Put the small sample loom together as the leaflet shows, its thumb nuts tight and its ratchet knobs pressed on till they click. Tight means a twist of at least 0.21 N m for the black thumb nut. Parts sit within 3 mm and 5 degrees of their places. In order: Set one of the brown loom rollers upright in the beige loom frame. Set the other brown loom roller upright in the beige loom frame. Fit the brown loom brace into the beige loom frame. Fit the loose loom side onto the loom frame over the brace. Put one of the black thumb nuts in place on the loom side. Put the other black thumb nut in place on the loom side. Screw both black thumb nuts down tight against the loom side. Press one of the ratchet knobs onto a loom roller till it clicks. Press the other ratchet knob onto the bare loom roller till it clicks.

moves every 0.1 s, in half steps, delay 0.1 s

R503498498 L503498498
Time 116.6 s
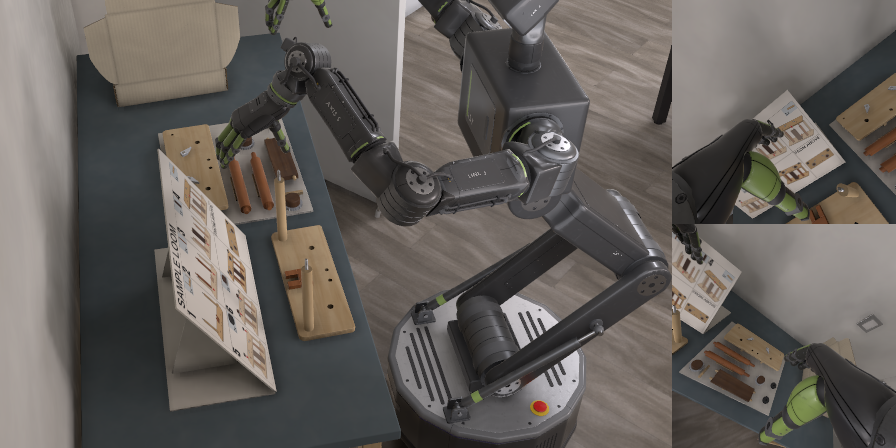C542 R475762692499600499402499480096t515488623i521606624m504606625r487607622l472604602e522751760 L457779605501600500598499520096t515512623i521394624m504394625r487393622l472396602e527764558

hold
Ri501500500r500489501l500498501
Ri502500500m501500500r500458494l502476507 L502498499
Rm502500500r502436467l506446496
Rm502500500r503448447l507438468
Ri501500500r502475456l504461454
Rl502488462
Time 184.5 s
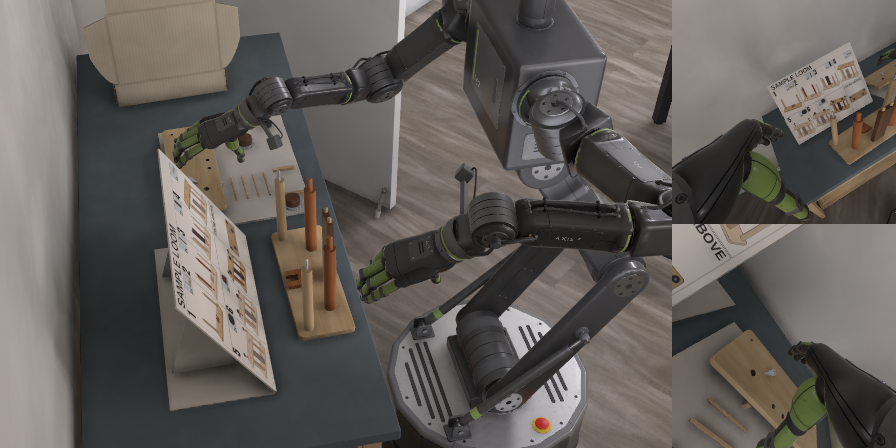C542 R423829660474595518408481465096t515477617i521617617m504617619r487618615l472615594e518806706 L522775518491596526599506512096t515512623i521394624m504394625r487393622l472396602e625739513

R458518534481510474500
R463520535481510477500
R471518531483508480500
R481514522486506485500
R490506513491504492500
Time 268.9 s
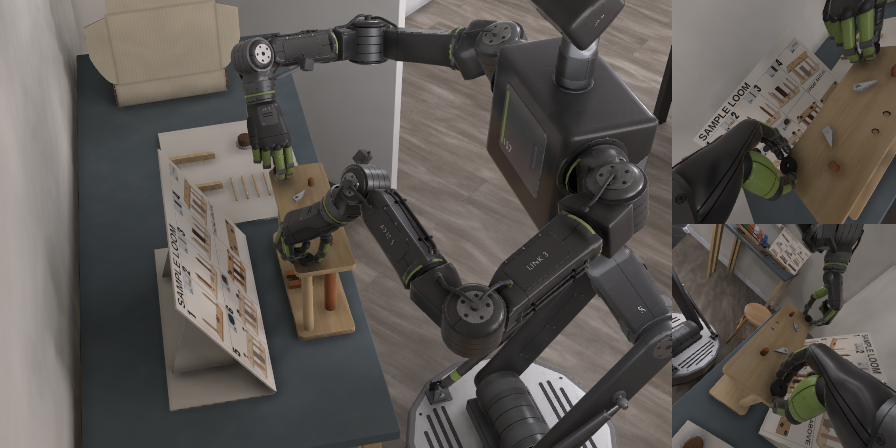C542 R466798617500600499532499405025t515526625i524566625m507566625r490540566l479539560e512768684 L482798555500600500599500484025t515474624i524433625m506434625r490460566l479461560e548763486

Li500504500
Rt501506498i500498499m500499499 Lt499500500i500502500m500501500
Rt502519495i499494497m499496497r500500498l500500498 Lt501489498i499504499m500505498r500500499l500500499
Rt503528491i498490496m499491496r500500497 Lt502478494i498508497m500509496r500500497l500500497
R503498498500522500500t503529490i498487496m499488495l501500497 L504498499499520498500i498509497m500510496l501500497
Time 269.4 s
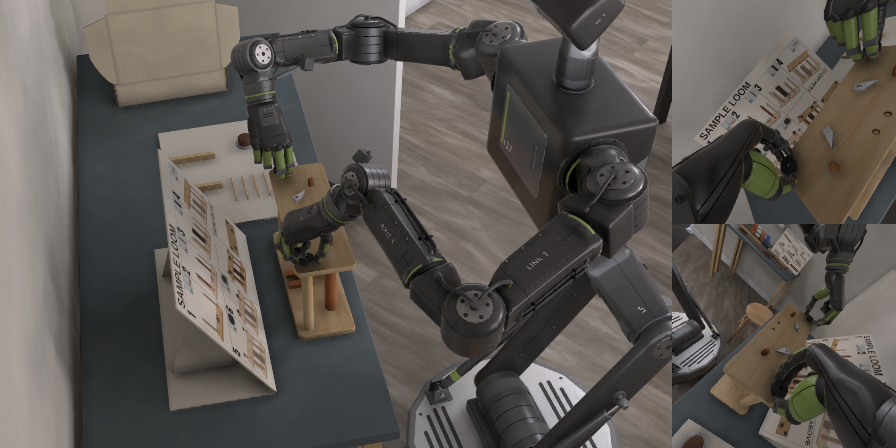C542 R467798617500600500532500405021t515527624i524563625m506564625r490540566l479539559e512768684 L482798555500600500599500484022t515474624i524437625m506437626r490460566l479461560e548763486

R503498498500564500500t503527490r500500497 L503500498499560498500t502480494i499509497m500510496r500500497
R503498498500594500500i498487496r500500497l501500498 L503498498500586500500i499510497r500500497l501499497
R503498498500598500500t502519494i498491497m500492497l500500498 L505498496501592502500t502479494m499510496
R503498498500598500500t503523492i498490496m500490496r500500497l500500498 L503500498501592502500t502475492i498512496m499512495r500500497
R504498499500596500500t503525491i498488496m500488495l500500498 L502500496500588500500t502473490i498514495m499514494r500500497l500500498
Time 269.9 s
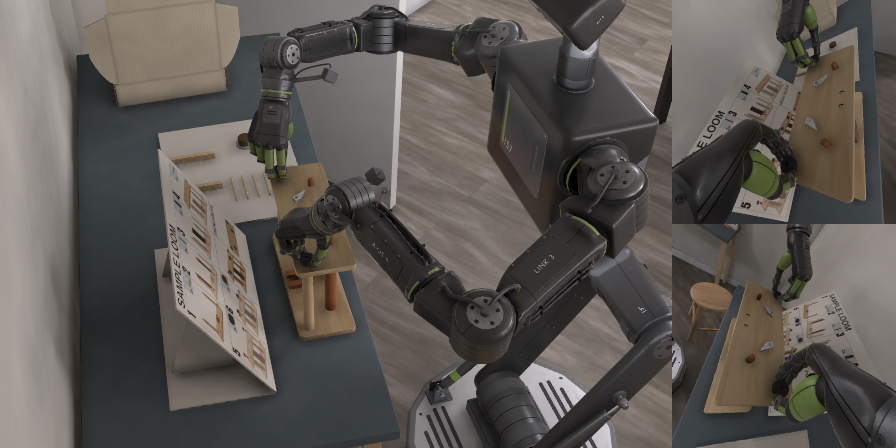C542 R467798617500600500473500404019t514530624i524562625m506564625r490540561l479539555e520767694 L483798555500600499575499434019t515471624i524437625m506438625r491460561l479460555e551763483

R504498499500594500500t504527490r500500497l500501498e508504507 L502500496500588500500l500500498
R503498498500596500500m499487495l500501498 L502500496500590500500r499499498l500500498
R503498498502600499500r500501498l500501498 L502498496500592500500t500474490r499499498l500499498
R502498499502602499500t505526490 L502500496499594498500
R502498499500594500500t503518494i498491497m500490496e456516441 L502500496497586500500t500482494i498510497m500510496
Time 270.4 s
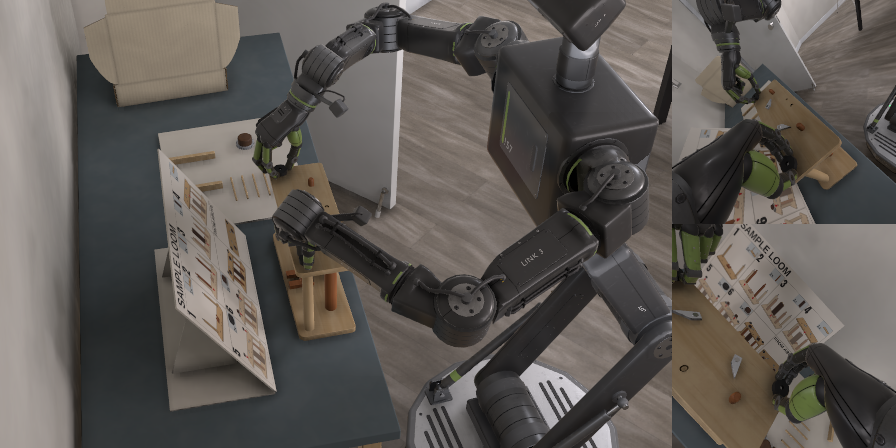C542 R467798617500600500404500471018t514530624i524563625m506564625r491541557l479541552e518769691 L483798555500600500492500400018t517470624i525437625m505438625r490459557l479459552e540763497

R502498499500558500500t501506499i499497499m500497499 L502498496498552501500t500495499i499503499m500503499r500500501l500501501
R502498499502520499500t499499500i500501500m500502500r500499501l500500501 L505498496498518501500t500501500i500499500m500499500
Rt500497500i500504500m500504500 Lt500503500i500497500m500497500
Rt500496499i500505500m500505500 Lt500505500i500495500m500494500
Lt499505500i499495500m501494500r500501503l501501502
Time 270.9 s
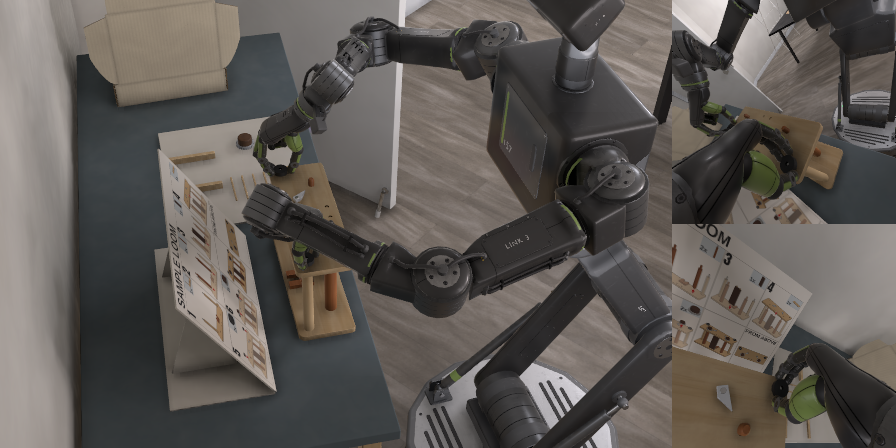C542 R467797617500600499400500506023t514527624i524564625m506566625r491540558l478541552e514770686 L483798554500600500460500408022t517472624i525435625m505436626r490460558l478460553e536761503

Rt500498500m500501500 Lt499503500m501494500r500501506l501502503
Ri500502500r500500503l501498502 L502498499i499499500m501498500r500500505l500500505
Rt501499500m501500500l501498503 Lt499500500
Rt501500500m500501500r500499504l500499505 Lm500501500r500499503l500499503
R503498500501490502500r499501504 L504498499500490500500r500500502
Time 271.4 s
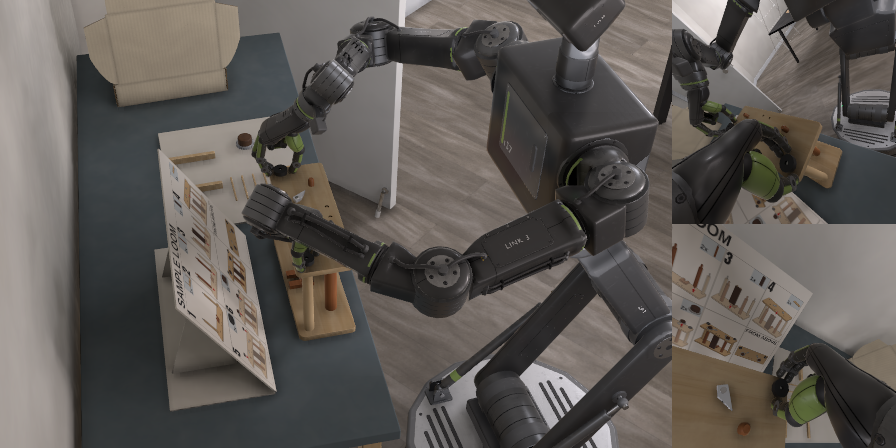C542 R467798617500600500400500506030t514524624i524569625m506569625r491540561l479539555e514770686 L483798554500600500460500408032t516476624i524430625m506429625r490460563l478461558e536761503

R504498499500452500500r499501504 L504498499500456500500r500500502
R503498498500416500500l500500502 L504498499501422502500l500500501e542514432
R504496499498400501500r500500502 L504496499501406502500
R504496499497398500500 L506498501503406500500
R500496500497400500500 L504498502503408500500
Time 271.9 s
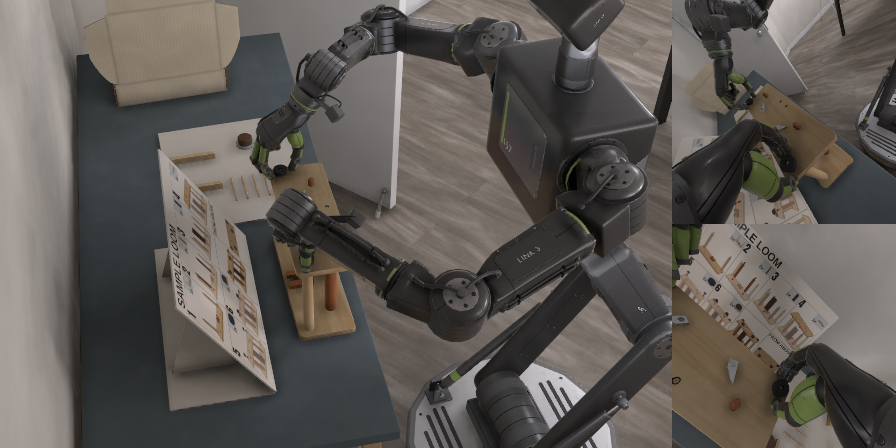C542 R467798617501600501411501455031t514524624i524569625m506570625r490540565l478539559e521767695 L483798554500600499508499400031t515476624i524430625m506430625r490460566l478461559e544763491

R499496498497404502500 L501498502503410500500
R499496498497404502500 L501498502501412502500e520508480
R502496499497402500500 L503498500501410502500
R502496499498398501500 L503498500502406499500e493508510
R502496499498398501500t501501500i500498500m500498500 L502496499500406500500t500498500i500502500m500503500
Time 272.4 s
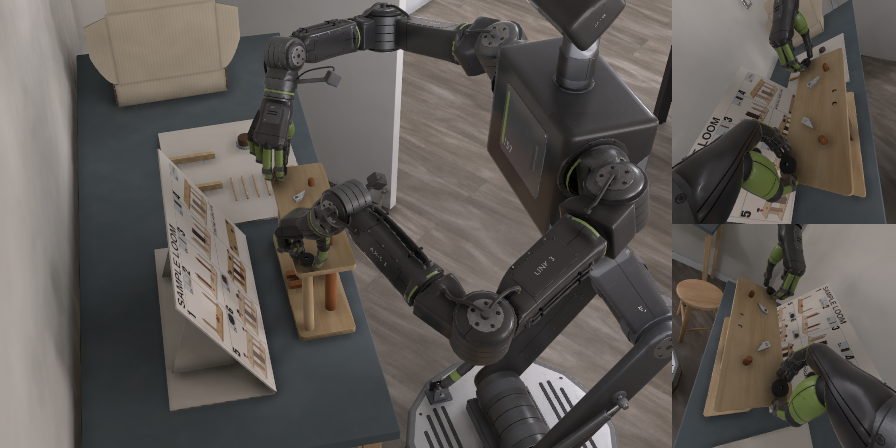C542 R467798617501600500492500400031t514524624i524570625m506570625r490540566l478539559e516768690 L483799555500600499586499449031t515476624i524430625m506430625r490460566l478461559e550765484

R502496499500428500500t501509500i500496500m500491500 L500496500501432502500t500495500i500505500m500505500
R503498498500468500500 L500496500501470502500m500505500
Rt500503500i500496500m500496500 Lt499501500i500505500m500505500
Rt500497500i500496500m500501500 L504498499i500505500m500505500
Ri500495500 Lt500495499i500501500m500502499
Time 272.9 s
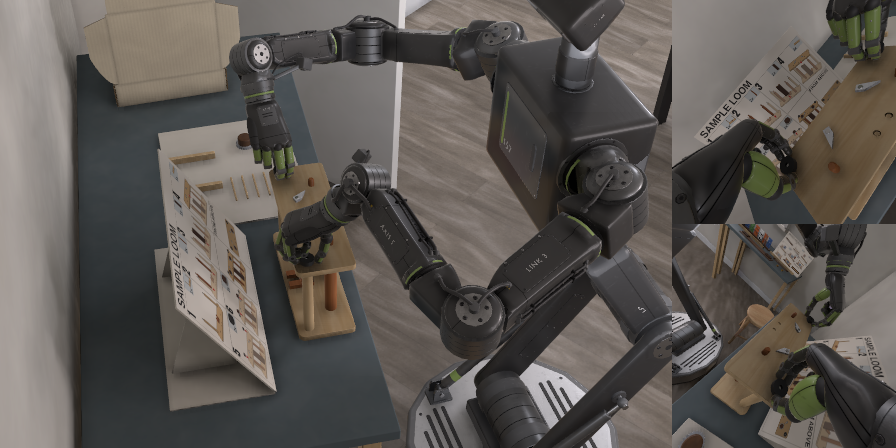C542 R467797617500600499534499406022t515528624i524566625m506564626r490540566l478539559e512768683 L483798555500600500599500486024t515474625i524435625m506435626r490460566l478461559e548765487

Rt501509498i499498499m500496498 Lt501484496i499505498m500506497r500500498l501500498
Rt502519495i498494498m500491497r500500497l501501498 Lt502477494i498508497m500509496r500500497
R503498500501502502500 Li498509497m500509496l501499497
R502498499501532502500t502519494i499491497m500491497r500500497l501501497 L503498498500528500500t502478494i498510497m499511496r500500497
R503498498502574499500r500500497 L504498499500568500500t502479493r500500497l501500498
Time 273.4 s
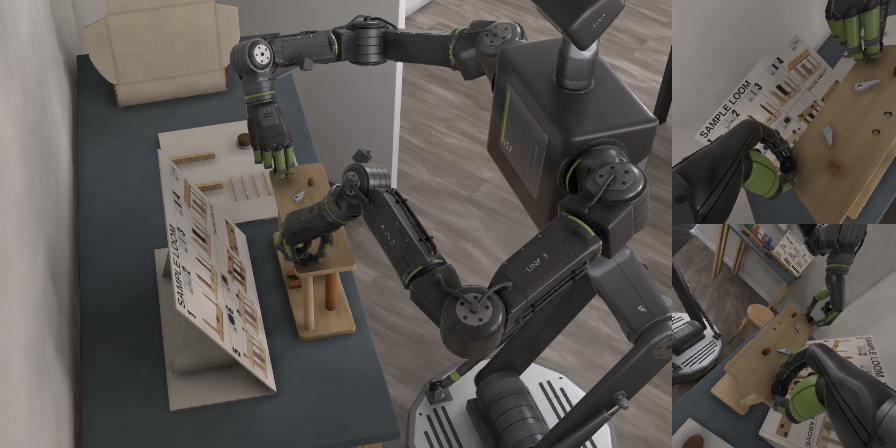C542 R467798617500600500533500406020t515529624i523564625m506563625r490540564l479540558e512768683 L483798555500600500599500486020t515472624i523437625m506437625r490460563l479461557e548765487

R504498499500596500500l500500498 L504498499500590500500t502478493i499511497l500500498
R504498499500600500500t502519494m500491496r500500497l500500498 L503500498500594500500t502477492i499513496m500511495r500500497l500500498
R504498499500598500500t503523493i498490497m500489496r500500497l500500498 L503500498500592500500t502474490i499514495m500513494l500500498
R504498499500596500500t504525491i498489496m499487495l500501498 L503500498501590502500r500499497l500499498
R503500498500594500500t505527490i498488496m499487494r500501497l500501498e505506504 L503498498501588502500l500499498
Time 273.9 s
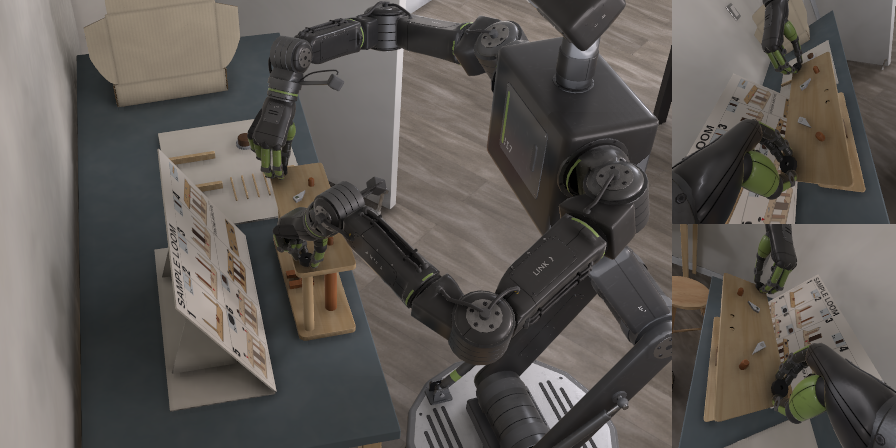C542 R467798617501600500453500412019t514529624i524564625m507563625r490540560l479540554e522766696 L483798555501600499561499421019t515471624i524437625m506437625r490460559l479460554e550765484

R503500498501598502500l500501498 L503498498498590501500i497514495r500499498l500499498
R503498498503602500500l500501498 L503500498498594501500
R503498498502604499500r500501499 L502500496500596500500
R502498496501588502500t502516495i498493498m500492497 L504498495500582500500t501484495i499509497m500508497
R502498496503548500500t500503500i500499500m500499500r500500501l500500501e471506461 L505498496498546501500t500497500i500502500m500501500
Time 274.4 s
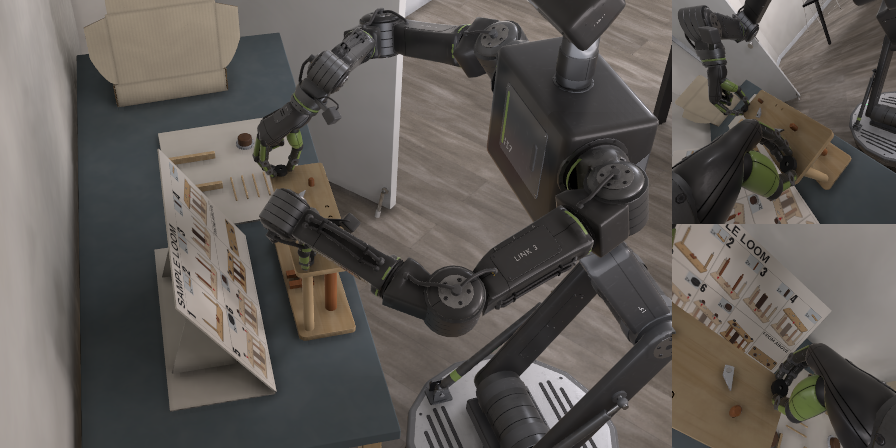C542 R467798617500600499401500485018t514530624i524564625m506563625r490541557l478542551e518770691 L483799555500600500479500402019t515471624i523437625m505438625r490459557l478459552e539763498

R503498498502516499500t500498500i500502500m500502500r500499501l500499501 Lt500502500i501498500m500498500
Rt500497500i500504500m500504500 Lt500503500i500496500m500496500
Rt501496500i500504500m500504500 Lt500504500i500495500m500496500
Ri500503500 Lm500497500
Ri500501500m500502500 L502498499t500502500i500498500
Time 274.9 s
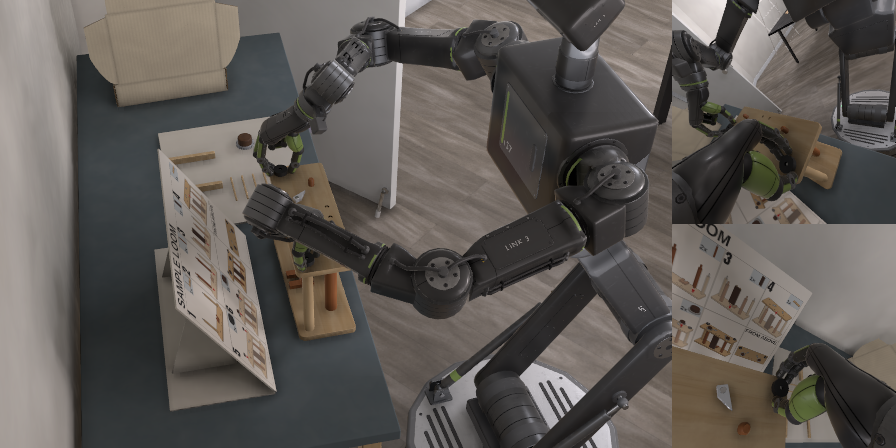C542 R467798617500600499400500506026t514526624i524567625m506567625r490541558l478541552e515770686 L483799554500600500460500408026t515474624i524433625m505433625r490459557l478459552e537762503

Rm500502500r500500502l500500502 Lm500498500r500500502l500501502
Ri500501500r500500506l500500503 Lr500500504l500501503
Rl500499504 Lm501499500r500501503
R502496499501496502500r500499504l500500503 L503498500500496500500m501499500r500501506l501501505
R502498499501464502500r500500502l501498503 L503498500500466500500
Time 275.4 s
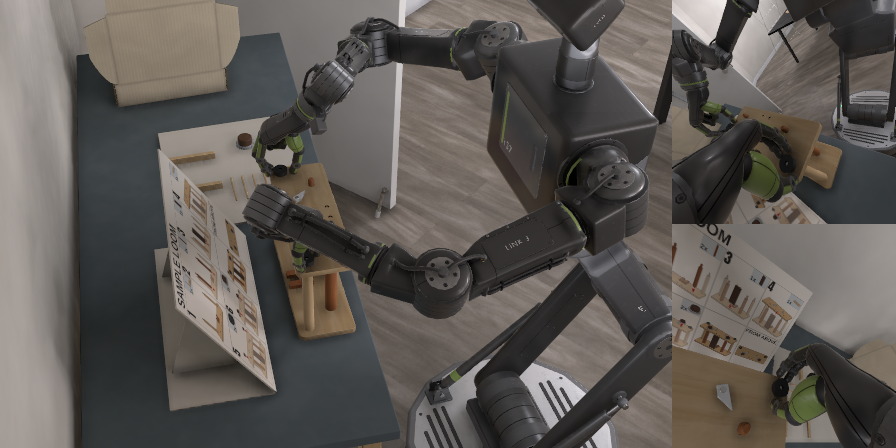C542 R467798617500600499400500506030t514524624i524569625m506570625r490540563l478540556e515770686 L483799554500600500460500408030t515476624i524431625m506431625r491460560l478460554e537762503

R504498499500424500500r500500503l501499503 L503498498501428502500l500501504e538516437
R504496499499404498500 L504498499501410502500r500500502l500500502
R504496499498400501500 L506496501503408500500
R503496500497402502500 L503498500503408500500
R500496500497404500500 L502498499503410500500
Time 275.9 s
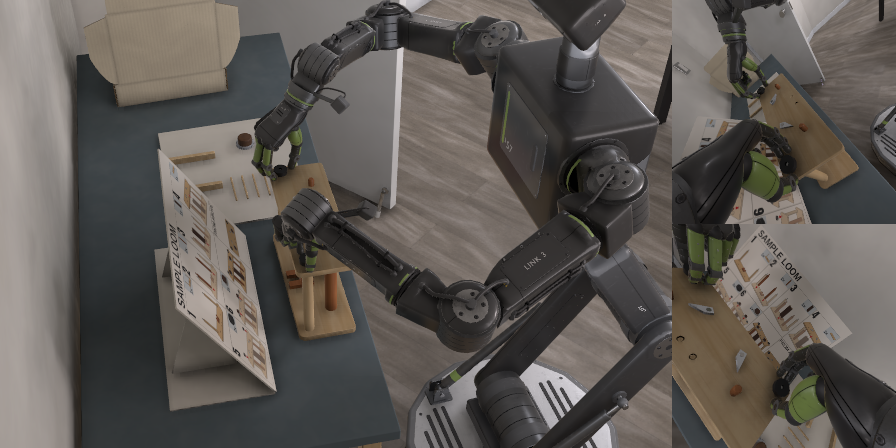C542 R467798617500600501423501436030t514524624i524570625m506570625r490540566l479539559e522766696 L483799554500600499529499404031t515476624i524431625m506430625r491460565l479461559e546765490

R499496498497404500500 L503498500503412500500e522506476
R499496498497402500500 L501498502500408500500e510512493
R500496500498400501500 L501496502500406500500
R502496499498398501500 L501496502501406502500
R503498498498414501500t501505500i499491500m500495500 L502496499501420502500t500496500i500505500m500505500
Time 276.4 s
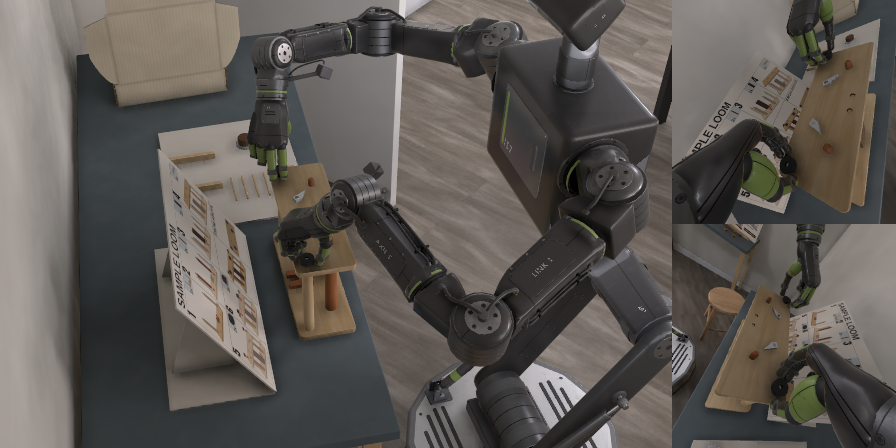C542 R467798617500600500504500400030t514524624i524570625m506570625r490540566l479539559e517767691 L483798555500600499592500460031t515476624i524431625m506430625r491460565l479461559e550766484

R503498498500456500500 L502498499500458500500
R503498498501488502500t500505500i500496500m500495500 Lt500496500i500505500m500505500
Rt500499500i500501500m500495500 Lt500501500i500505500m500505500
R503498500t500505499i500497499m500498499 L504498499500500500500t500497500i499501500m500501500
Rt501515496i499492498m500494498r500500498l500500498 Lt500489498i499504499m500504498r499499499l500500499
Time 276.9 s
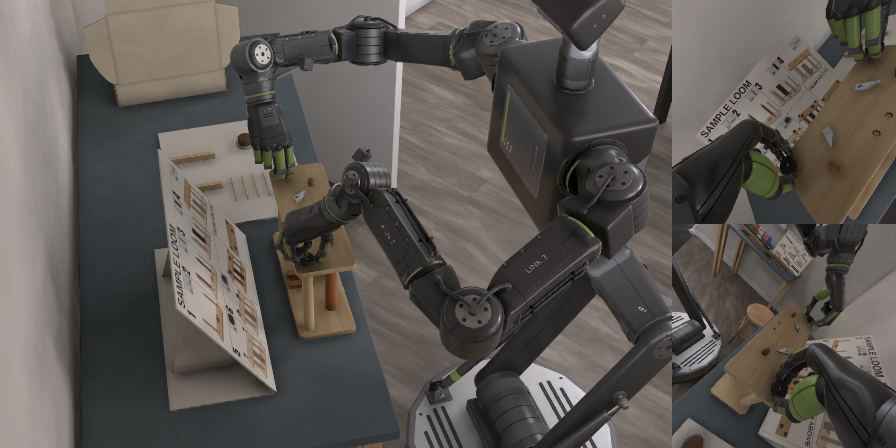C542 R467798617500600500534500406023t515527625i524565625m506564626r490540566l479539559e512768683 L483798555500600500599500486023t515474624i524437626m506436626r491460565l479461559e547767488

Rt502518495i499490498m500494497r500500497l501500497 Lt501482495i498507497m500507496r500500497l500500497
Rt502519494i498490497m500492496 Lt501481494i499509497m499509496l501500497
R502498499500520500500t502519494i498490497m500491496r500500497l501501497 L502498499500518500500t501481494i499510497m499511496r500500497
R502498499502560499500r500500497 L502498499500556500500r500500497l501499498
R504498499502590499500l500500498 L503498498500584500500l500500498
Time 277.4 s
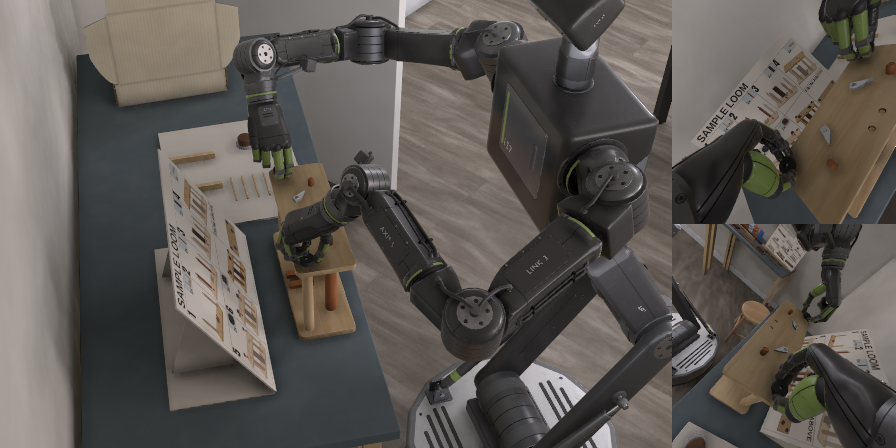C542 R467798617501600500513500401019t515529624i524563625m507564625r491540562l479540555e515768687 L483798555501600499595499467018t516471624i524439625m506437625r490460562l479460556e549767486

R504498499500600500500t502520493r500500497l500500498 L505498496500592500500t501480493r500500497l500500498
R504498499500600500500t503524491i498488496m499489495l500500498 L502498496500592500500t501476491i498511496m500512495l500500498
R504498499501596502500t503527490i498486495m499487495r499500497l500501498 L502498496501590502500t502473490i498513495m500514494r500499497l500499498
R503498498501594502500r499501497l500501498e509502508 L502498496501590502500l500499498
R503498498500598500500t504526490 L502498496500592500500t501474490l500499498
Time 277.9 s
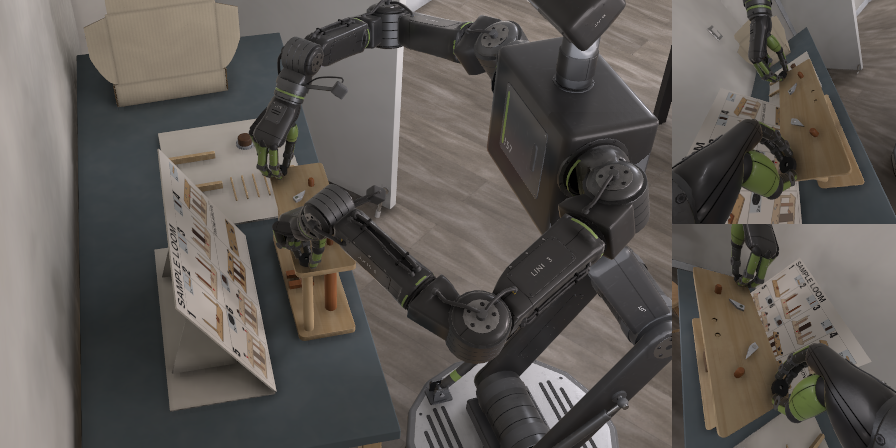C542 R467798617500600500435500424018t515530624i525563625m506564625r490540558l479541552e522766697 L483799555500600499545500411018t516470624i524439625m506437625r491460558l479460553e549766485

R503498498500600500500l500501499 L502500496499594498500r499499499
R502498499500602500500 L502500496499596498500
R502498499502596499500t503520493i497490497m500490496r500501499 L502498496500590500500t501480493i498509497m500510496
R502498499503560500500t501507498i499497499m500497499r500501500 L503498498500556500500t500493498i499503499m500504499r501500500
R502498499503522500500t500499500i500501500m500501500r500499500l500499500 L503498498499520498500t500501500i500499500m500499500
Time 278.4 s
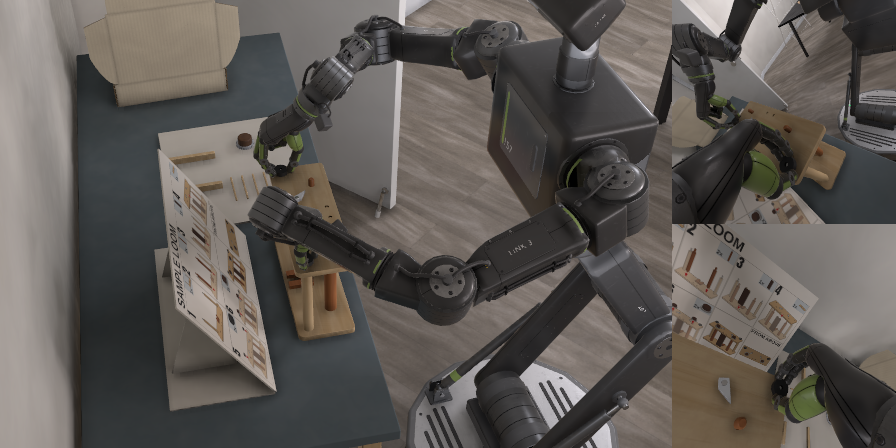C542 R467798617500600499400500502019t514530624i524562625m506564625r490541556l478542551e516771688 L483799554499600501464500407018t516471624i525439625m506437625r490459557l478459551e538763501

Rt500498500i501503500m500504500r500499500 Lt500503500i500497500m500497500
Rt500496500i501505500m500506500 Lt500505500i500496500m500495500
Rt500496500i500507500m500506500r500500503l501499504 Lt499505500i500493500m500495500r499501504l500501502
Rt501497500i499505500m500502500l501499503 Lt499503500l500502505
Rr500500507l501499506 Lt499501500i499497500r499499505l500501504
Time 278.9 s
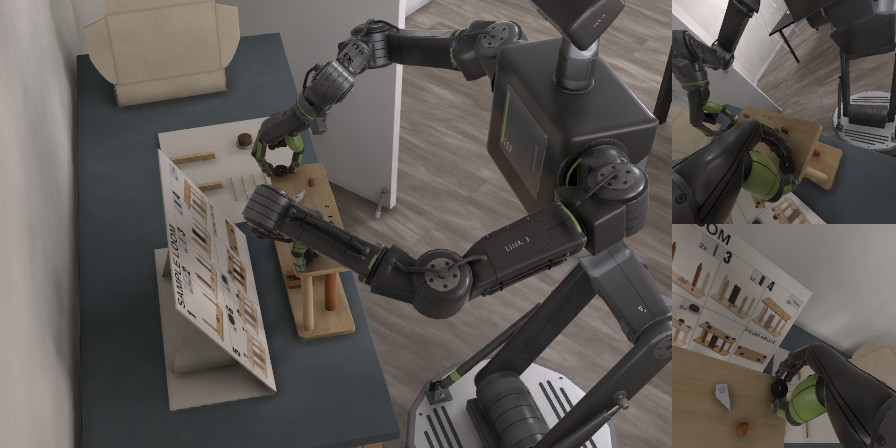C542 R467798617500600500400500506030t514524624i525569625m506571625r490540558l478540553e515771686 L483799554500600500460500408030t516476624i525432625m506431625r491460559l478460552e537762504

Ri499500500 Lr500500505
Rl500499504 Lr500500504l500500502
Rr500500502l500500502 Lr500501503
R503496498r500500502l500500502 Lr500500502
Ll501500502
hold
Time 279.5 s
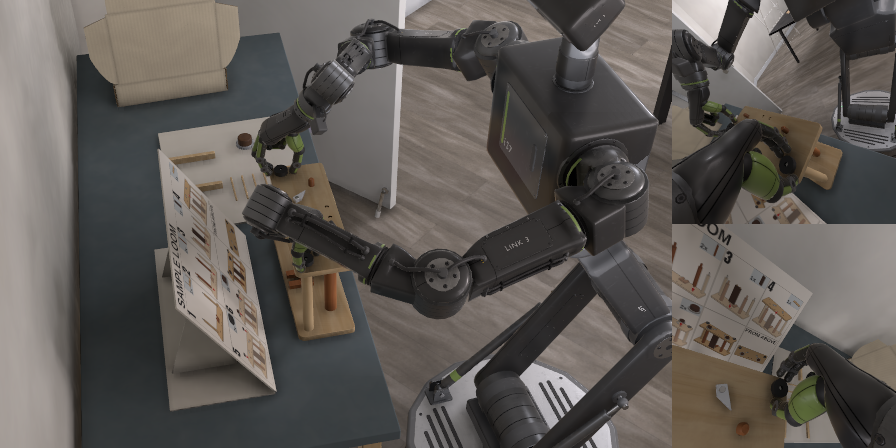C542 R467798617500600500400500506031t515524624i524570625m506570625r490540566l479539559e515771686 L483799554500600500460500408032t515477624i524430625m506430625r490460566l478461557e537762504

R503498498
Ll500500501
hold
R503498498500476500500 L503498500500478500500
R503498498500434500500e530478547 L503498500500440500500e531514447
R503496500500408500500 L504498499501414502500
R503494500498400501500 L506496498501408502500
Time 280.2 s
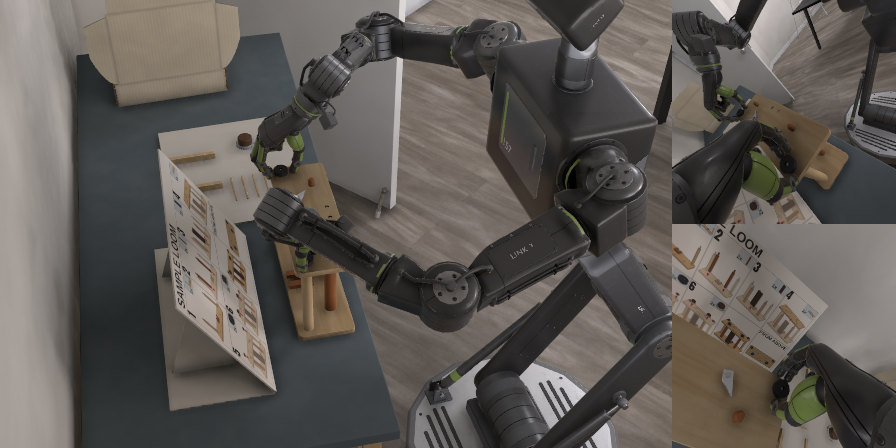C542 R467798617501600501404501474031t515524624i524570625m506570625r490540566l479539560e518769690 L483799554500600499489499401032t515477624i524430625m506430625r490460566l479461559e540764498

R503496500496400501500 L504498499501408502500
R500496500496402501500 L502498499501410502500
R498496501498404501500 L501498502503410500500
R500496500498402501500 L501498502503410500500
R502496499498400501500 L503498500502408499500
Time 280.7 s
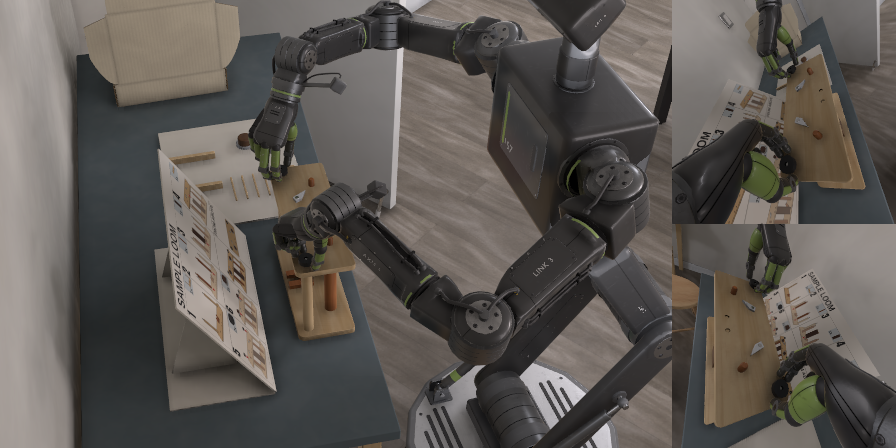C542 R467798617500600501463501407031t515524624i524570625m506570625r490540566l479539560e522766696 L483799555500600499568499427032t515477624i524430625m506430625r490460566l479461559e550766484

R502496499498398501500 L502498499502406499500
R502496499498406501500t500505500i500496500m500496500 L500496500501412502500t500494500i500506500m500505500
R503498498500444500500 L502496499500448503500t500490500i500509500
R503498498i500496500m500496500 L503498500500482500500t500496500i500504500m500505500
Rt500499500i500496500m500496500 Lt500502500i500504500m500505500
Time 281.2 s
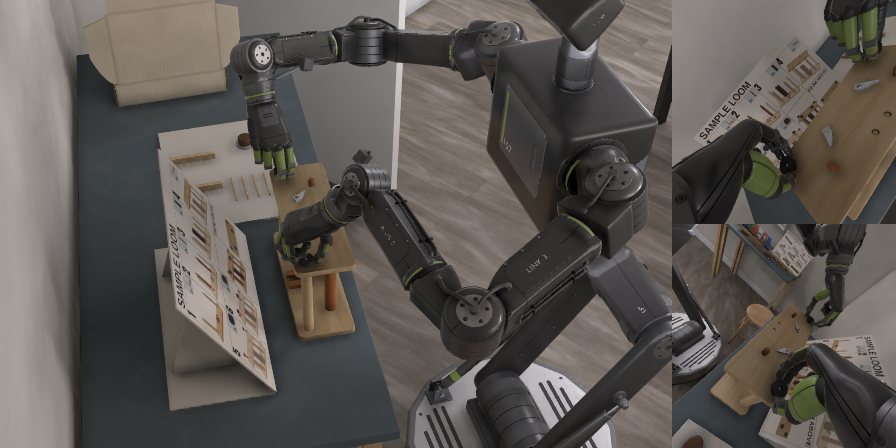C542 R467798617501600500534499406025t515527624i524566625m506566625r490540566l479539560e512768683 L483798555500600500599500485022t515472624i524436625m506434625r490460566l479461559e548766487

R503498498500500500500i500496500m500496500 L503498498t500495499m500503499
R503498498i500496500m500496500 Lt502483496i499508498m500507497r500500498l500500498
Rt501508498i499498499m500498499l500500499 Lt503473491i498512496m499512494r500500497
Rt502519495i499494498m500494497r500500497l500500497 Lt503472489i498513495m499513494l501500497
R503498500501510502500t502526492i498490496m499491495l501500497 L502498499498508501500t502472489i498514495m499515494r500500497
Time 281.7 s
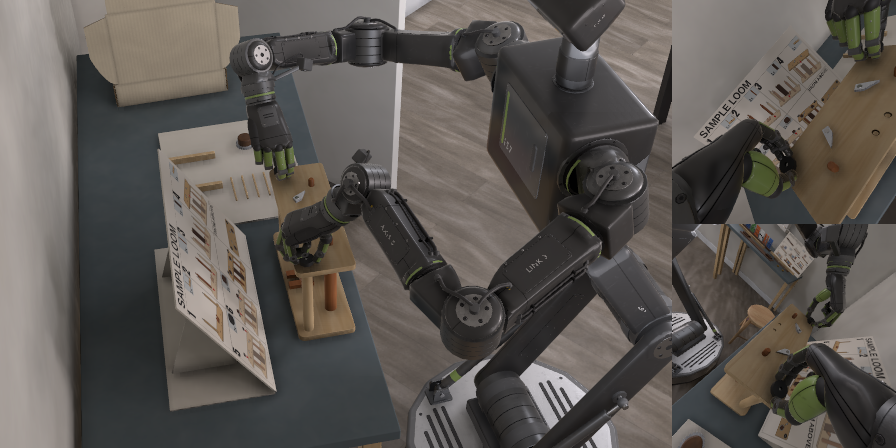C542 R467798617501600500534499406022t515526624i524563625m506563625r490540566l478539559e511768683 L483798555500600500599500486018t516470624i524438625m506435625r490460564l478461557e548766487

R503498500501548502500r500500497 L502498499500544500500r500500497l501499498
R503498498500586500500t503524492i498488496m499489495r500500497l501501498 L503498498500580500500t502473490l501499498
R503498498500600500500i498487496m500489496l501501498e545486561 L505498496500592500500m500514494r500500497l500500498
R504498499500600500500t504526490i498486495m500488495r500500497l500500498 L503498498500592500500l500500498
R504498499500598500500r500500497l500500498 L502498496501592502500
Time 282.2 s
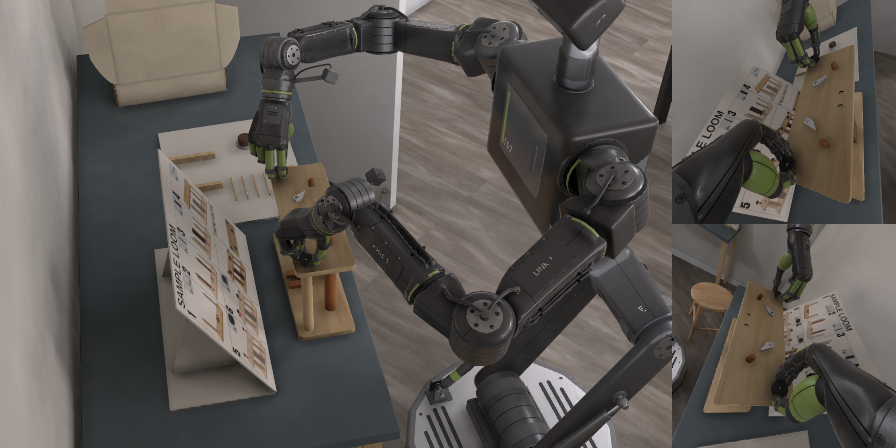C542 R467798617500600500473500404019t514529624i524563625m506563624r490540561l479540555e519767693 L483799555501600499575499434017t516470624i524439625m506436625r490460560l479460554e551765484

R505498496500596500500t504526491l500500498e513506510 L502498496501590502500r500499497l500499498
R505498496500596500500r500501497l500501498 L503500498500590500500
R503498498500600500500 L503500498500592500500
R502498496502602499500 L503498498500594500500
R502498496502602499500t505524492i498488496m500489495r500501499l500501499 L503498498499596498500t500476491i497511496m500512495r499499499l500499499
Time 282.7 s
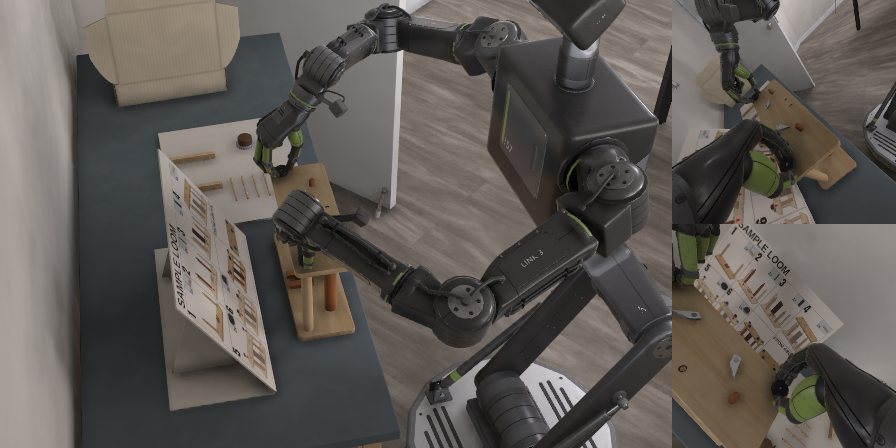C542 R467798617500600499404500472018t513529624i524563625m506563624r490541557l479541552e520769693 L483799554499600500491500400017t516470624i525439625m506436625r490459557l479459552e541764495

R500498497503576500500t502511497i499495498m500495498 L502498499499570498500t500489497i499505498m500506498r500499500
R503498498503534500500t501500500i500501500m500501500r500500501l500500501 L502498499500530500500t500501500i500499500m500499500r500501500l500500501
Rt500498500i500503500m500503500r500499501l500499501 Lt500502500i501498500m500497500r500501501l500501501
R503498498t500496500i500505500m500504500 Lt499504500i500496500m500495500
Ri500504500m500504500 Lt499505500i500493500m500494500r500500502l500500502
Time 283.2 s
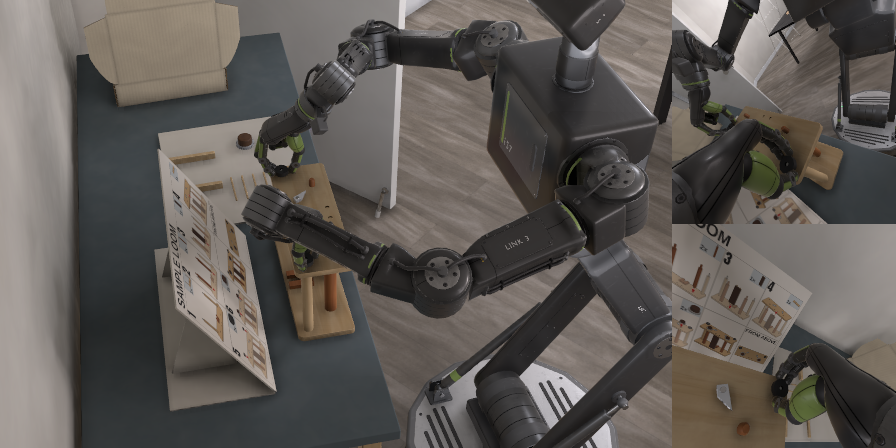C542 R467798617500600499400500506023t513527624i524565625m506565625r490541558l478541553e515772686 L483799554500600500460500408022t517472624i525436625m506434625r490459557l478459552e537762503

Lt498505500i499494500m500497500l500500503
Rt501499500r500500502l500500502 Lt499502500r500500504l501501503
Rt502499500i500501500m500501500r500500504l500500503 L504498499r500501504l500501502
Rl500499503 Ll501502503
Rm500501500l500500503 Lr500500502
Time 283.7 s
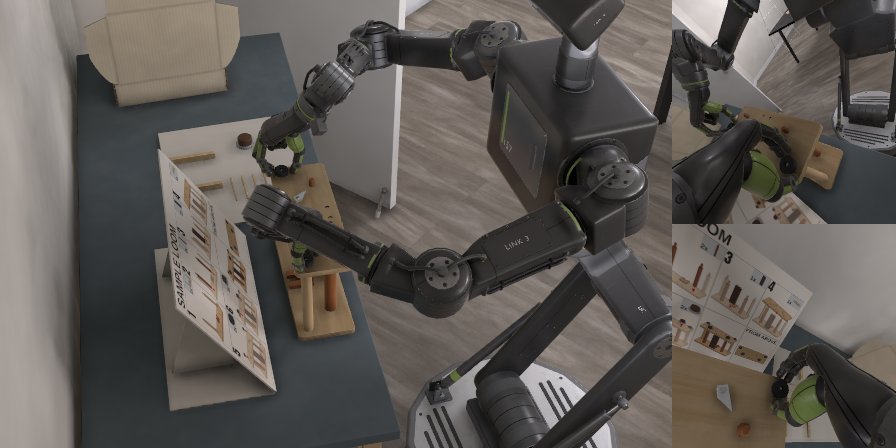C542 R467798617500600500400500506030t514524624i524569625m506569625r490541561l478540555e515772686 L483799554500600500460500408032t516476624i524430625m506430625r490460562l478460556e536761503

Rr500500502 Lr500500502l501501503
R502498499500486500500l501500502 L503498498500488500500r500500502
R504498499500446500500r500500502e525482541 L503498498500450500500r500500502e524510455
R506498501500412500500r500500502 L504498499500418500500r500500502l500499501
R506494501498400501500l500500501 L506498501501406502500
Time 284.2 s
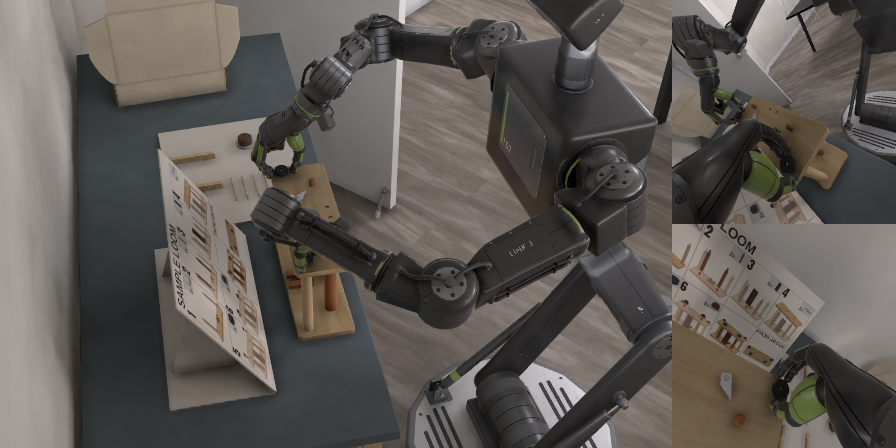C542 R467798617501600500402501480031t515524624i524569625m506569625r490541564l479540558e517770689 L483799554500600499484499401031t516476624i524430625m506430625r490460565l479462559e539763499

R503494500498398501500r500500502 L503496500501404502500
R502496499497402500500 L502498499503408500500
R500498500497404500500l500499501 L502498499503412500500
R500498500497404500500 L503498500503412500500e518506481
R500498500498402501500 L503496500501408502500
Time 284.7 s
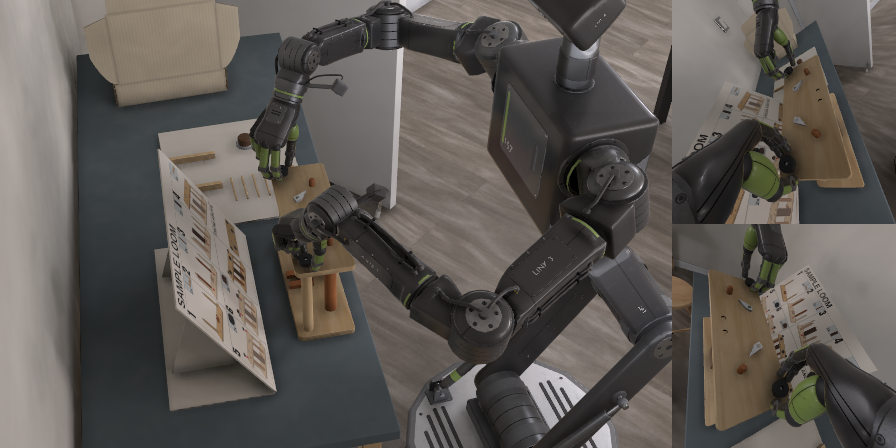C542 R467798617501600501458501409031t515524624i524569625m506569625r490540566l478539559e522766697 L483799554500600499565499424031t516476624i524430625m506430625r490460566l479461559e550765484

R502496499498398501500 L503498500500404500500e491510514
R504496499498398501500t500503500i500498500m500497500 L501496502500406500500t499497500i500503500m500504500
R503498498498430501500t500509500i500491500m500496500 L500496500501434502500t499495500i500509500m500505500
R503498498500472500500i500494501 L502498499500474500500i500504500m500505500
R504498499t500504500m500496500 Lt500496500i500505500m500505500
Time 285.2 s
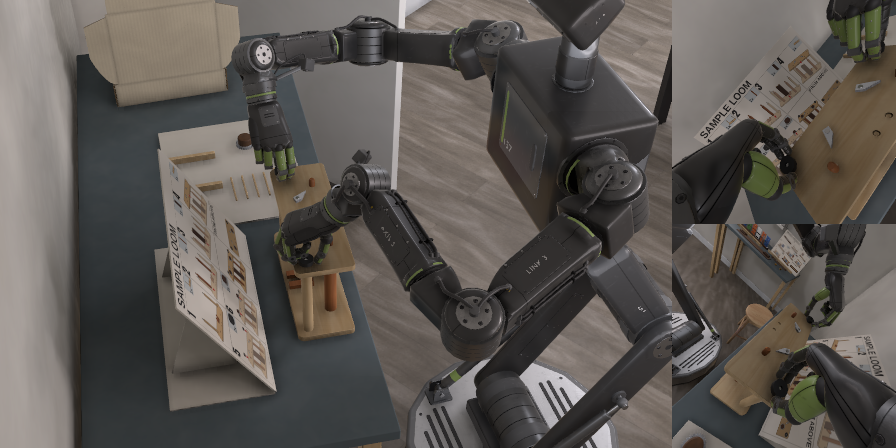C542 R467798617501600499534499406023t515528624i524565625m506566625r490540566l478539560e512768684 L482798554500600500599500487024t515473624i524435625m506434625r490460566l479461559e548767487

R504498499t500498500i500502500m500496501 L504496499500500500500t500501500i499500500m500502500
Rt501503499i499497499m500499500 Lt501492498i499505499m500504498r500500499l500500499
Rt502515496i499491498m500496498r500500498l501500498 Lt502481494i498510497m499509496r500500497l500500497
Rt502523493i498487497m500493496r500500497 Lt503472490i498515495m499513494
R503498500501504502500i498489497l501501497 L504498499500502500500r500500497
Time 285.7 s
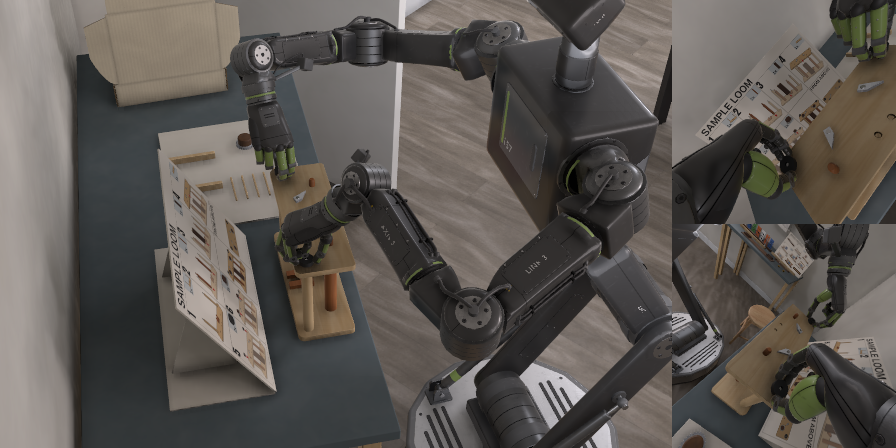C542 R467798617501600500535499406019t515529624i524563626m506565625r491540564l479539558e512768683 L483798555500600500599500488019t514471624i523437625m506436625r490460564l479461557e548767488

R504498499501536502500i498489496m500491496r500500497 L503498498500532500500t504473490i498515495m500513495r500500497l501499498
R503498498500578500500t503521493r499500497l501500497 L503498498500572500500r500500497l501499498
R503498500500598500500t503523492i498488496m499490496l500500498 L503498498500592500500t503474490r500500497l501499498
R503498500500600500500t504526491i498487496m499489496r500500497l500500498 L504498499500594500500r500500497l500500498
R504498499500598500500t505528489i497486495m499487495l500500498 L503498498500590500500
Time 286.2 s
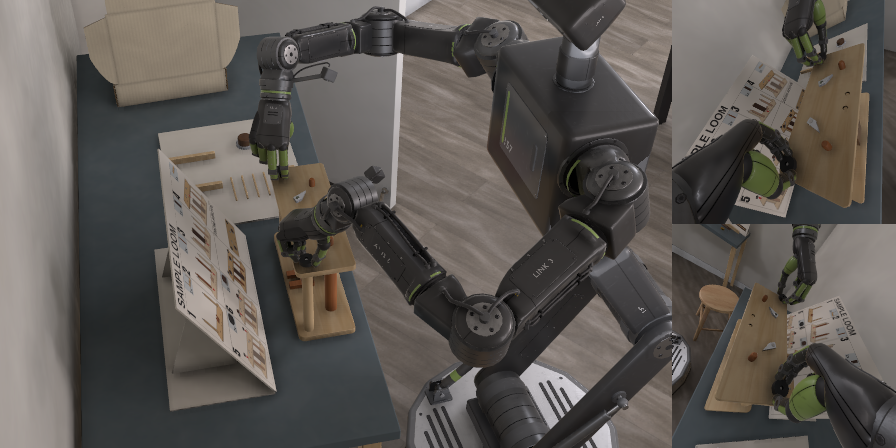C542 R467798617500600500470500405018t514530624i524562626m506565625r490540560l479540555e521767695 L483799554501600499574499432018t515470624i524437625m506436625r491460560l479460554e551766484

R504500499500594500500r500501497l500501498 L503498498501588502500t502474490r500499498l500500498
R503500498500592500500i497485495l500501498e502510499 L503498498501588502500
R503498498502596499500t505526490l500501498 L502500496500592500500
R502500499502600499500i497484494r500501498 L502500496498594501500r499499499l500499499
R502500499502604499500 L502498496498596501500
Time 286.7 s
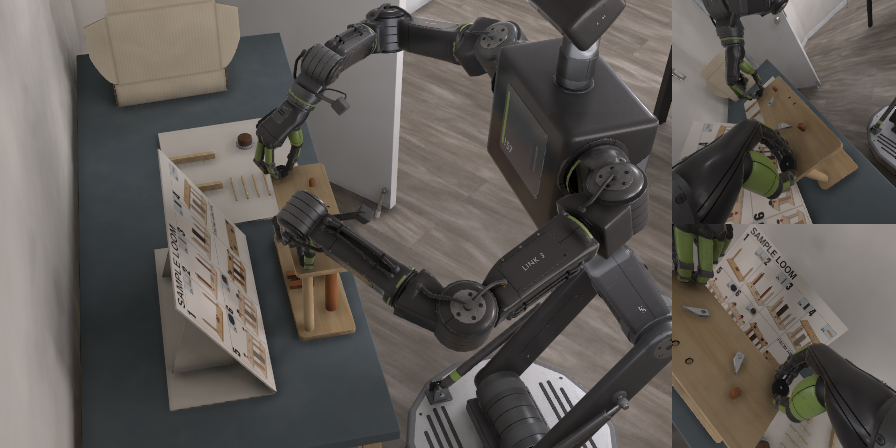C542 R467798617500600499406500465018t514531624i524562626m505564625r490541557l478541552e520769694 L483799554500600500497500400018t515470624i524437625m506436625r490459558l479459552e542765494

R502498499503590500500t503516495i498490497m500492497r500501500e456514441 L503498498498582501500t501484495i499509497m500508497
R503498500503548500500t500503500i500498500m500499500r500500501 L503500498500544500500t500497499i500502499m500502499r501500500l500501500
R504498499502514499500t499499500i501502500m500502500r500499501l500500501 L503498498t500502500i500498500m500498500r501501501
Rt499498499i500504500m500505500 Lt500504500i499496500m500496500
Rt500495499i500508499m500506500r500499502l500500502 L503498498498500501500t500505500i499495500m500495500r500501502l500500502
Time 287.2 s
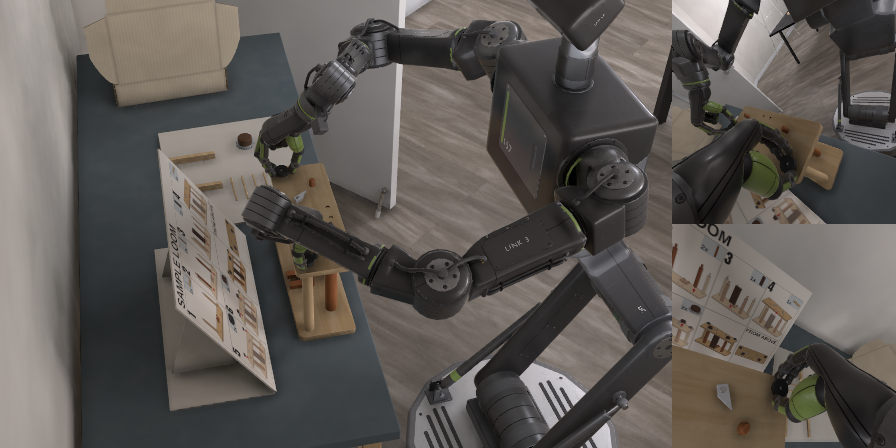C542 R467798617500600499400500506022t514529624i525564626m505566625r490541557l478541552e515771686 L483799554500600501460501408022t516472624i524435625m506434625r491459558l478460552e537762503

Rt501494499i499507499m500506500r500499504l501498503 Lt500505500i499495500m500495500r500501503l501502503
Rt501496500m501502500l501497503 Lt500503500i500497500r499499505l501501505
Rt501499501i499501500m501499500l501498503 Li500499500m501500500r499500504l500501503
Ri500499501r500500502 Ll500500502
R502498499500484500500r500500502l500500502 L503498500500484500500r500500502l500500502
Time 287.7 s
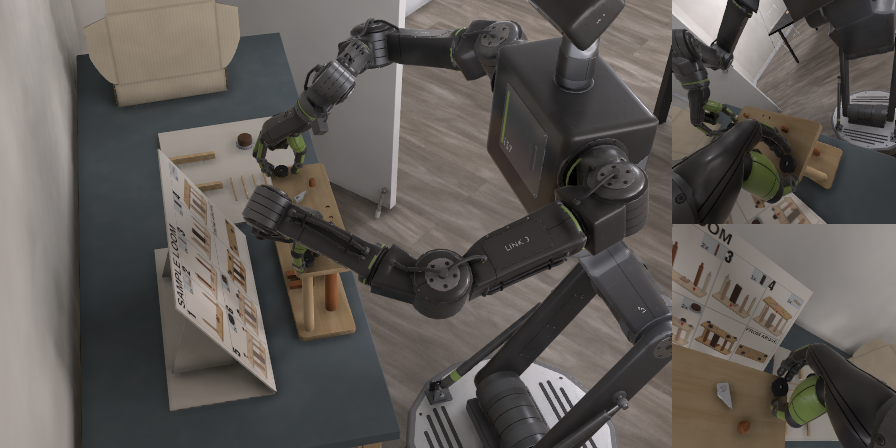C542 R468798617500600500400500506032t515523624i524571625m506570625r490540562l479538556e515771686 L483799554500600500460500408032t515477624i524430625m507430625r490460563l478461557e537762503

R502498499500442500500i500499500r500500502 L503498500500446500500r500500502e528514454
R504498499498410501500r500500502l500500502 L504498499501416502500r500500502
R504494499498400501500r500500502 L506498498501408502500r500500502l500500502
R503494500498400501500r500500502 L506498501503408500500
R500496500497402502500l500501501 L503498500503408500500e537498453
